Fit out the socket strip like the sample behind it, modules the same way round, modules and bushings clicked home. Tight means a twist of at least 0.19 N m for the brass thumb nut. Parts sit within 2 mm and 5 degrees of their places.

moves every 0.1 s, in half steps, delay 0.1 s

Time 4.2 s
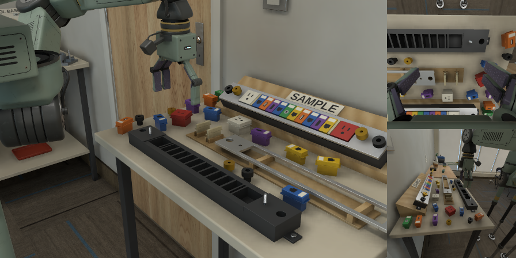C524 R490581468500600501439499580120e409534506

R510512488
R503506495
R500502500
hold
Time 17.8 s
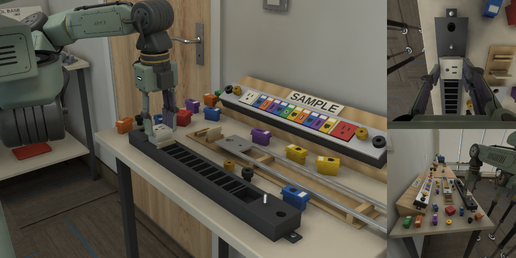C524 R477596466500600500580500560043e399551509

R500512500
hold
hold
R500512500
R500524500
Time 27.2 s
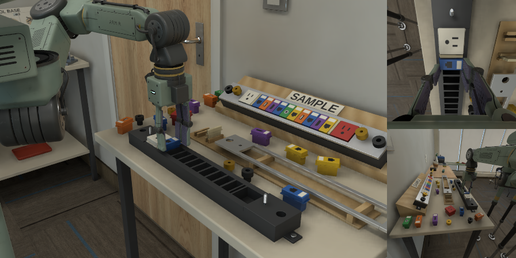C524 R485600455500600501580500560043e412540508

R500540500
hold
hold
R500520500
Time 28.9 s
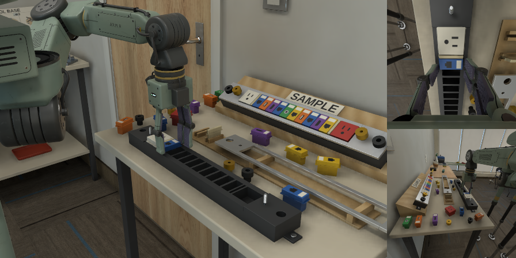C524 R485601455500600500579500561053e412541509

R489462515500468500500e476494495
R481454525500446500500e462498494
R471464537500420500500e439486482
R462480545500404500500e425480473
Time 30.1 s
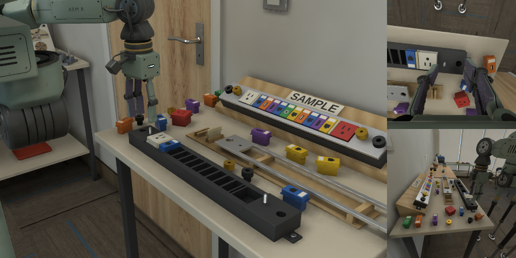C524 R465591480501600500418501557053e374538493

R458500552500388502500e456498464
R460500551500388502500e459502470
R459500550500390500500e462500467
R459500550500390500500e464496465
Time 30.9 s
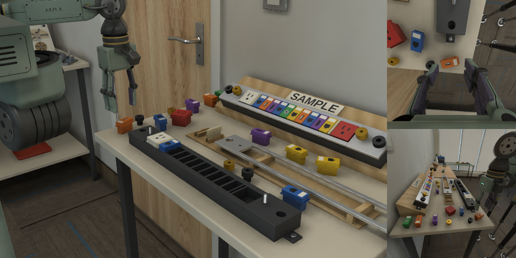C524 R449592499500600499436500424053e360539481

R493512506500484500500
hold
hold
R502500500
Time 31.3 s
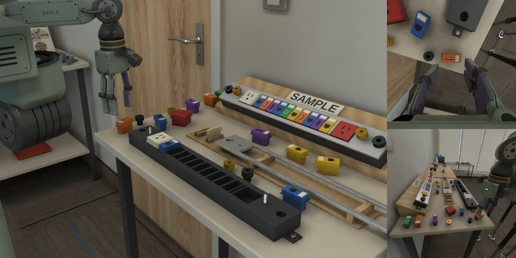C524 R447594501500600500444500417053e359539480

hold
R500508500
R500518500
R500526502
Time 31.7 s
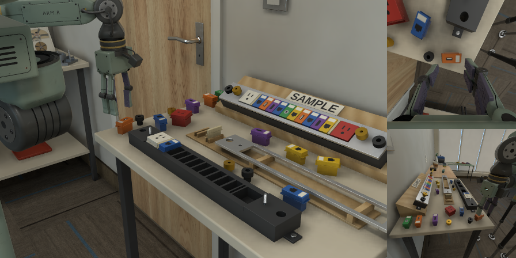C524 R448595500500600500444500417053e359540481

R500530502
R500528500
R500524500
R502516500
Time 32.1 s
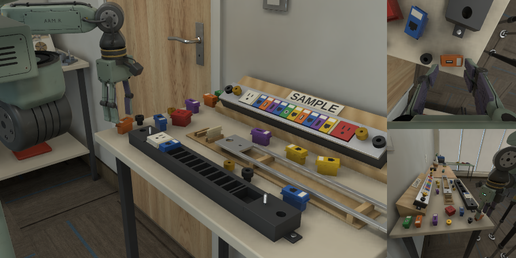C524 R448601501500600500444500417053e359542482

R500510500500500500480
hold
hold
hold
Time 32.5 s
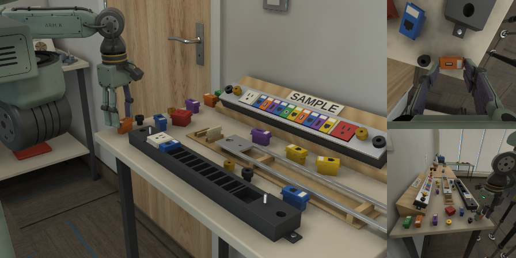C524 R448603501500600500444500417048e359543482

hold
hold
hold
hold
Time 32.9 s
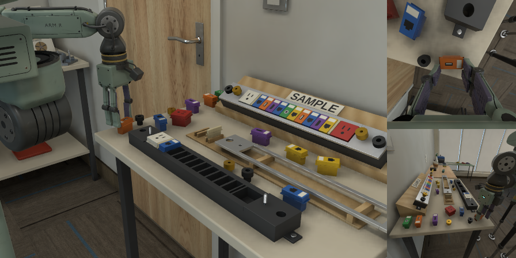C524 R448603501500600500444500417044e359543482

R502498500
R505490495500510500500
R510478488500522500500
R518458478500544500500e514488509
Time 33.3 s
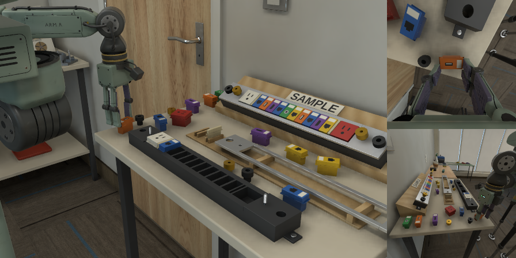C524 R448602500500600500442500418043e359543482

R526442468500566500500
R536440456500586500500
R540450449500600500500
R544470446500608500500
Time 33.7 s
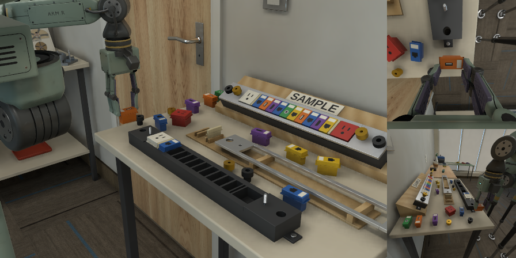C524 R453592494500600500413500450043e364542486

R544486446500608500500e563526554
R544496446500608500500e560504540
R544500446500608500500e558492533
R543502444500608500500e568506539
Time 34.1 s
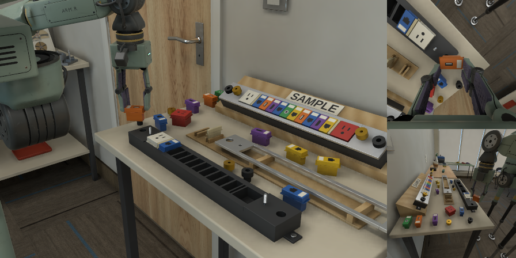C524 R462587483500600500404500527043e375545497

R543500444498608500500e571506538
R544500446498608500500e572498532
R542500446500606500500e580506532
R542502446500608500500e581502526
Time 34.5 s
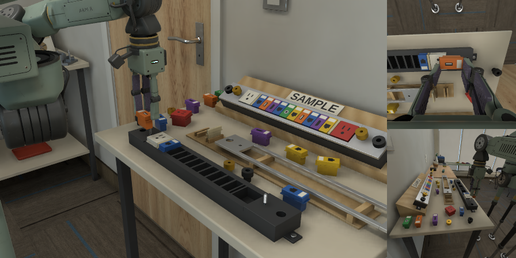C524 R472587471500600500451500587043e390545504

R544500448500608500500e582496519
R544498446498606500500e590506520
R544500446498606498500e589508516
R537510453500594498500e571500507
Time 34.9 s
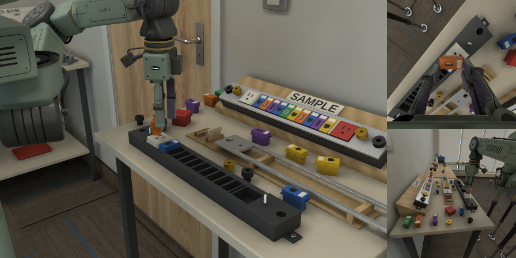C524 R481587460500600500527500596043e408545510

R531518461500578500500e562504505
R521522473500554500500e544516507
R515520483500536500500
R505512493
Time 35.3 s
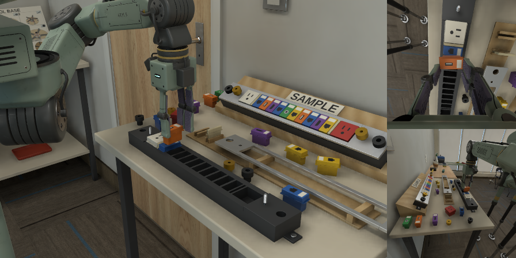C524 R488591451500600500577500564043e424547511

R502506498500504498500
hold
hold
hold
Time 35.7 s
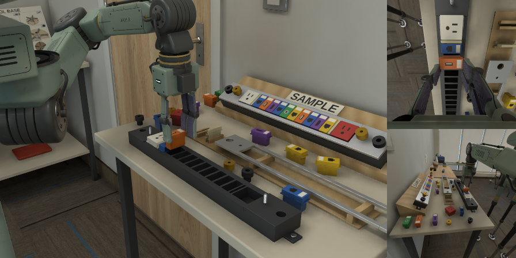C524 R488592451501600500580500561043e424548512

R500506500
R500514500
R500516500
R500514500
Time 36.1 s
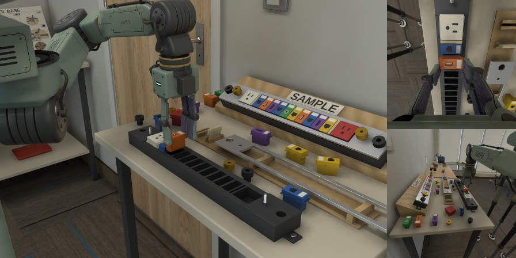C524 R488595451500600500579500561043e424550512

R500516500
R500518498
R500512498
R500504500
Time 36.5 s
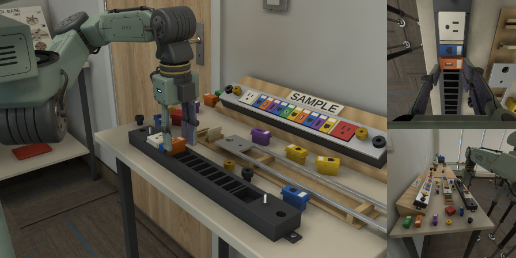C524 R488597450500600500579500561043e424551512

hold
hold
R500514500
R500524500
R500530500
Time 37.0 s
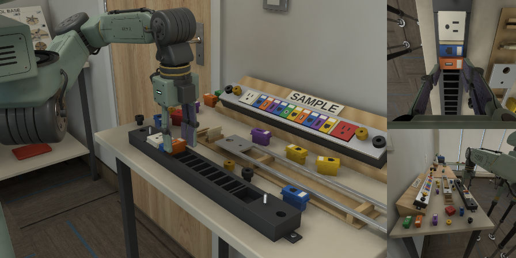C524 R488599450500600500579499561043e424551512

R500528500
R500534500e497514503
R500534500e496512501
R500530500
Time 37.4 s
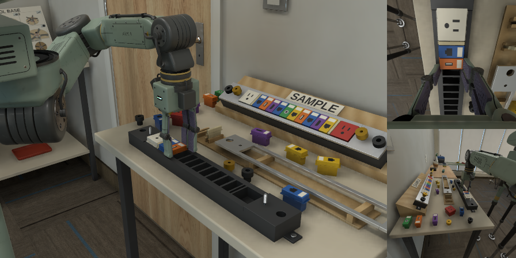C524 R489601450500600501579499561043e424553513

hold
R500520500
R500510500
R500502500
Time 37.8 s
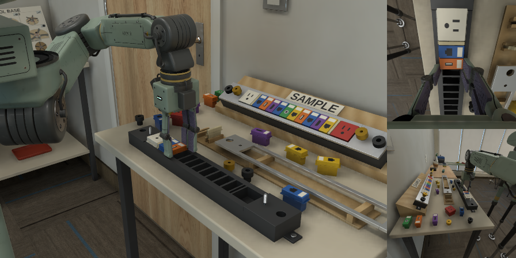C524 R489601450500600501579499561043e424552512

R500496500
hold
hold
R500498500
R500500500500500500510
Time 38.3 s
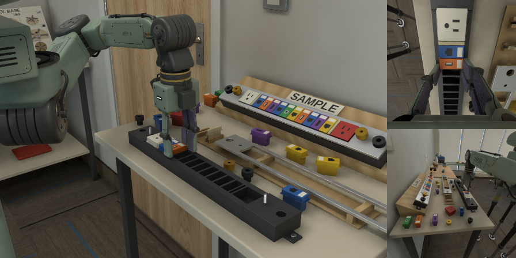C524 R489601450500600500579499561043e424553512

hold
hold
R500502500
R500500500
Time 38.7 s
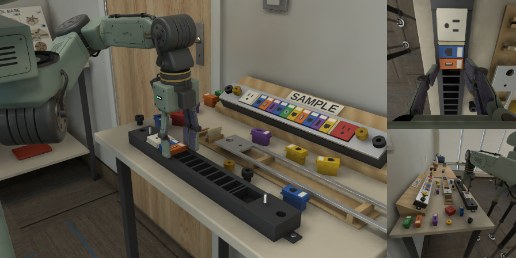C524 R489601450500600500579499561053e424553512

R500492500498502500500
R499480506500504500500
R501462522500512500500
R503454542500522502500e471478496
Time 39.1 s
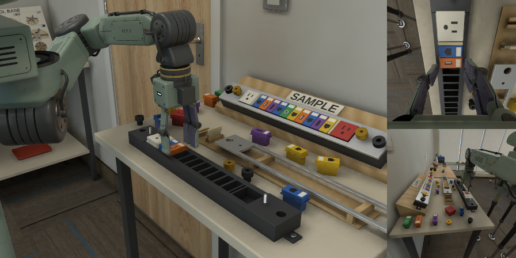C524 R489597452501600500582499558053e423552512

R505462571500538502500e443460490
R505476593500552500500e434470487
R508488613500562500500e433490492
R508496623500566500500e445500493
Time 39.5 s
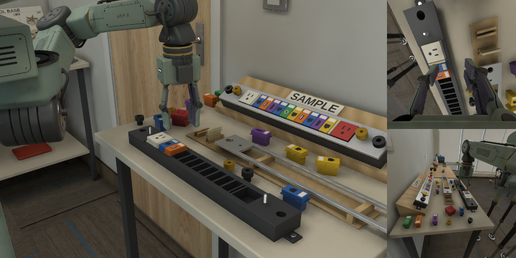C524 R490591471500600499596500527053e410547510

R508500625502568500500e456504495
R508502625502570500500e471504496
R510502625502570500500e481504498
R509500627502570500500e489494496
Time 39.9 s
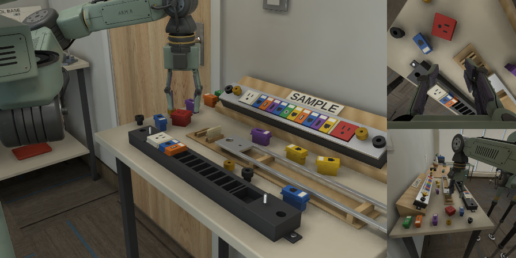C524 R491591493500600499599500484053e404548510

R509500629502570500500e500492498
R508502625502568500500e511506504
R509506609502560500500e516522509
R507512592502552498500e518522508
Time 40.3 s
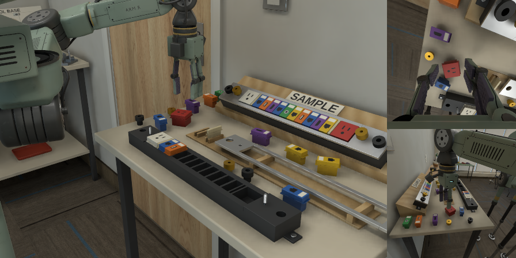C524 R492591522499600499576500435053e405549510

R507516562504536499500
R506520538504522499500
R504514518
R501506506502504500500
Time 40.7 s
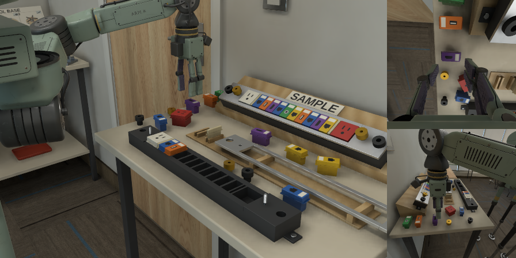C524 R493594532500600500563500423053e407552511

hold
R502500498500500500500
R500502500
R500510500
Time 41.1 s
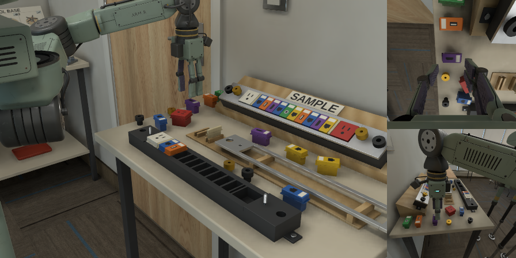C524 R493594532500600500563500422053e407553511

R502518500
R502526500
R502530500500502500500
R500528500
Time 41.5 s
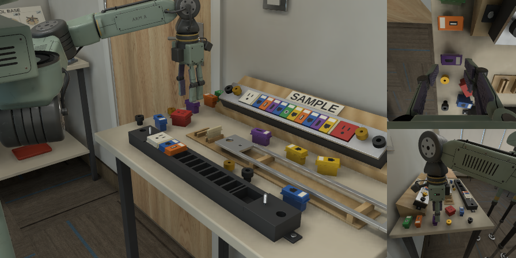C524 R493598532500600500563500422053e407554512

R500524498
R500516500
R500510500500500500480
hold
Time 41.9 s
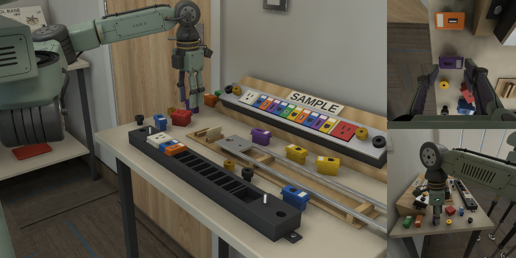C524 R493603532500600500562500422053e407557512

hold
hold
hold
hold
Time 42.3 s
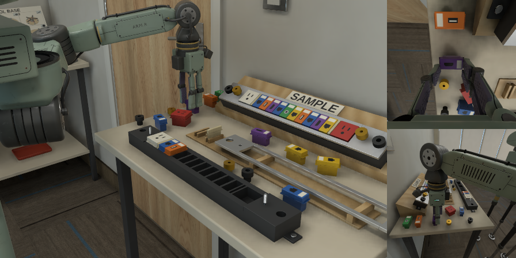C524 R493603532500600500562500422044e407558512

hold
hold
R500498500e498492498
R499490496500496500500
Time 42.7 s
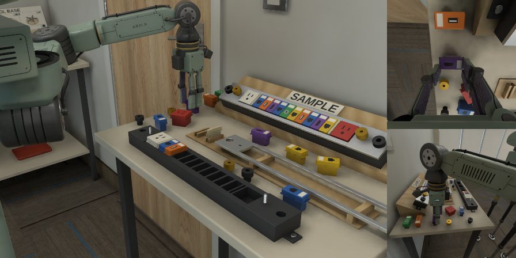C524 R493603532500600500562500422043e407557512

R499478486500492500500
R499460465500482500500
R500444441500470500500e494462491
R498444413500454500500e489454488
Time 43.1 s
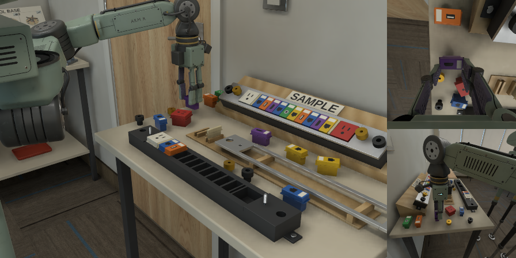C524 R493597527500600500569500428043e406555511

R498456392500446500500e491456488
R497474378498438500500e493458487
R498488374498434500500e497458486
R497498372496432501500e503456485
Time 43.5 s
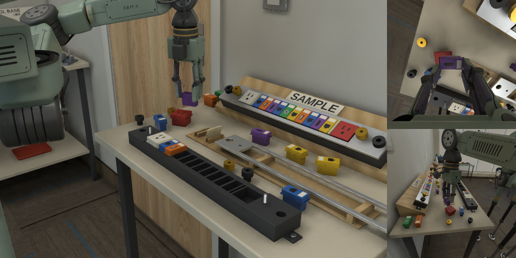C524 R493589501500600501594500467043e404543508

R497500372496434501500e512460487
R497500370498432500500e524478497
R498500374498434500500e538496506
R497500372498434498500e553504509
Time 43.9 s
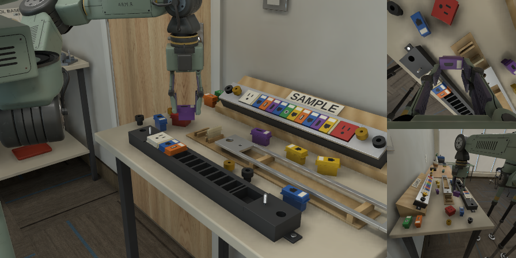C524 R492589474500600501599500514043e409537507

R498502376498436500500e565502509
R497506390498444500500e569504506
R499510406498452500500e564498501
R500512434498466498500e552510503
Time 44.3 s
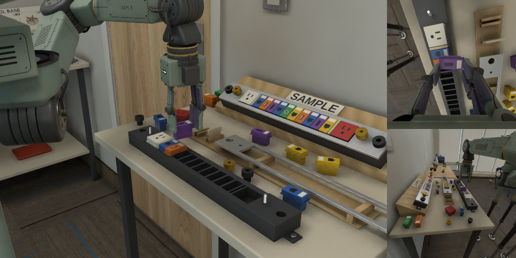C524 R492590453500600501587500549043e419537508

R500514461498478500500e539524508
R500512482e522522508
R501508494
hold
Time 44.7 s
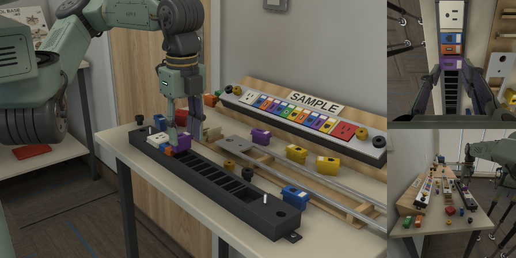C524 R492592446500600500580500561043e428540509

hold
hold
R502506500
R502512500
R500516500
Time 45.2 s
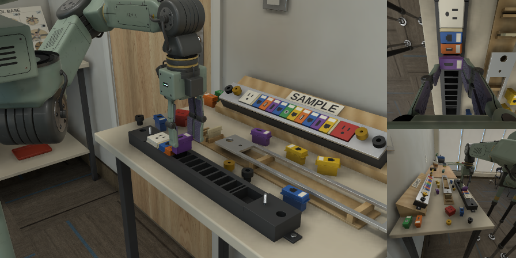C524 R492594446500600500580500560043e428540509

R500516500
R500518500
R500518500
R500512500
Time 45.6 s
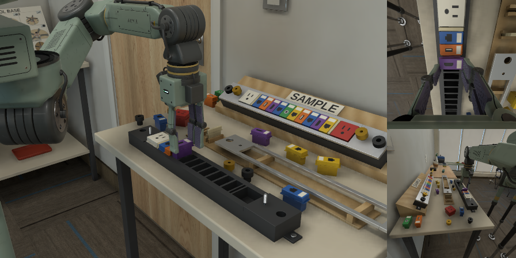C524 R492597446499600500580500560043e428542509

hold
R500502500500500498500
hold
R502504500
R502514500
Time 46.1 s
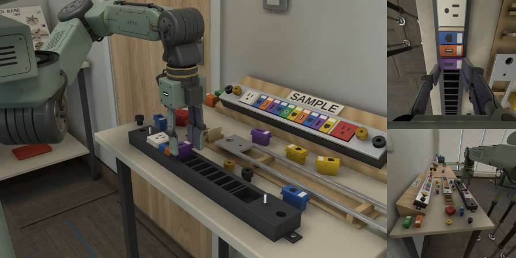C524 R492597446500600500580500560043e428542509

R502524500
R502530500
R502530500
R502536500
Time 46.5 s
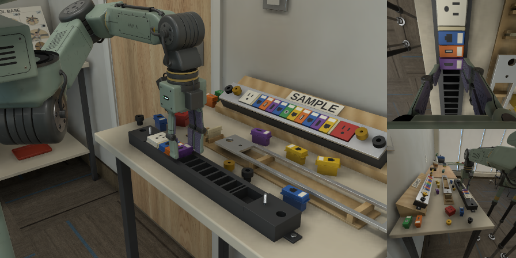C524 R492600446500600501580500561043e429543510

R502540500e497514505
hold
R502502502500500500500
hold
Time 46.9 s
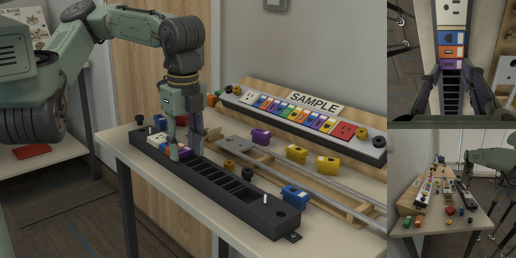C524 R492601446500600501580500561043e429544510

hold
hold
hold
R502500502
R502498502498500498500
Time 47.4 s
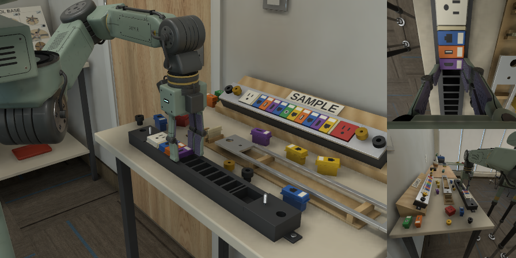C524 R492601446499600501580500561043e429544510

hold
hold
R502500502
R502502502500500500510
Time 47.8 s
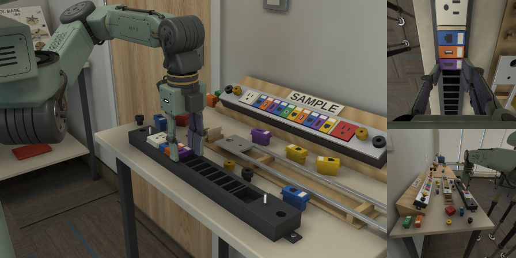C524 R492601446500600500580500561043e429544510

R502504502
hold
hold
R500500500
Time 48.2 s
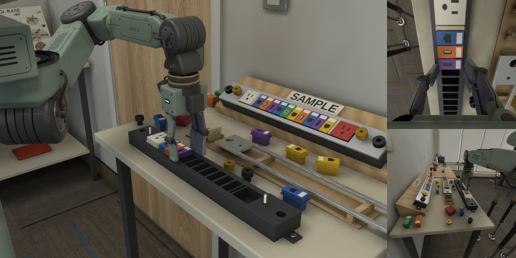C524 R492601446500600500580500561053e429544510

R498490500
R497478507500506498500
R491462524500522500500
R483454546500542500500
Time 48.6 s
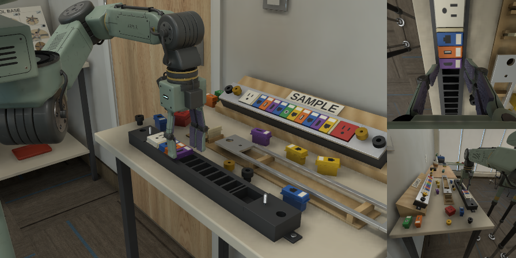C524 R492597448500600500583500555054e427545510

R473462573500566500500e440550515
R465480597500588500500e426576516
R460492611500600502500e427590511
R459500613500602502500e433592504
